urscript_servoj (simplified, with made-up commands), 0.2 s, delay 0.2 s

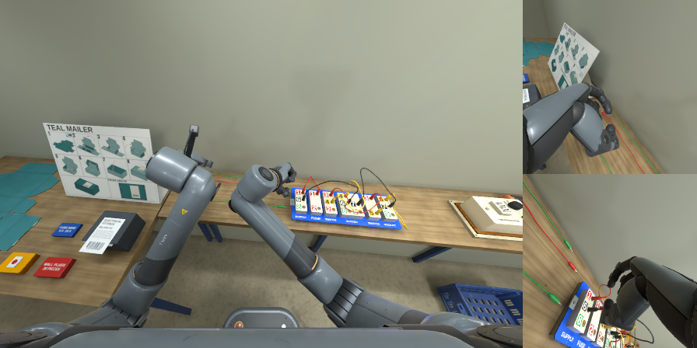R joints 15 -1 -42 103 -46 -103 30, 509 -96 139, 4 -54 -84, 98 -14 14, 11, tips 17 27 108, 26 66 109, 6 44 75, -13 40 66. L joints 8 18 -23 134 -13 -98 108, 535 185 235, 58 -41 -70, -44 -89 16, 10, tips 17 -28 108, 26 -64 109, 6 -44 75, -13 -40 67. Torso joints 719. Base. Head 0 48. Camera 129 0 622, 67 0 -74, 0 -100 0
right: servoj([0.2678, -0.0095, -0.7258, 1.8004, -0.7973, -1.7999, 0.5203])
right: rq_move(226)
right: set_thumb([0.017, 0.027, 0.108])
right: set_index([0.026, 0.066, 0.109])
right: set_middle([0.006, 0.044, 0.075])
right: set_ring([-0.013, 0.040, 0.066])
left: servoj([0.1483, 0.3228, -0.4057, 2.3437, -0.2309, -1.7072, 1.8827])
left: rq_move(230)
left: set_thumb([0.017, -0.028, 0.108])
left: set_index([0.026, -0.064, 0.109])
left: set_middle([0.006, -0.044, 0.075])
left: set_ring([-0.013, -0.040, 0.067])
set_torso([0.719])
set_base([0.000, 0.000, 0.0000])
set_head([-0.0015, 0.8361])

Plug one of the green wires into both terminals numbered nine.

right: servoj([0.2108, 0.0246, -0.7646, 1.7184, -0.7884, -1.7068, 0.6411])
right: rq_move(225)
right: set_index([0.025, 0.065, 0.109])
right: set_middle([0.006, 0.043, 0.074])
left: servoj([0.1527, 0.3239, -0.3980, 2.3063, -0.2249, -1.6726, 1.8872])
left: set_index([0.025, -0.065, 0.109])
left: set_middle([0.006, -0.043, 0.074])
set_base([0.000, 0.000, -0.0002])
